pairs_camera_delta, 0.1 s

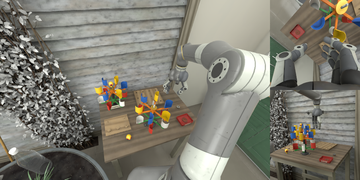R 274 3 797, -1 74 67, -91 -28 30, 52, tips 0 -38 176, 30 36 178, 0 36 178, -30 36 178. Base. Camera 841, 0 -74 -68

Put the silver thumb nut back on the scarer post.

position x=+46 y=+0 z=+38 rotation rx=+0.5 ry=-0.4 rz=-1.0 grip=-1 thumb thumb_x=+0 thumb_y=+0 thumb_z=+0 index index_x=+0 index_y=+0 index_z=+0 middle middle_x=+0 middle_y=+0 middle_z=+0 ring ring_x=+0 ring_y=+0 ring_z=+0
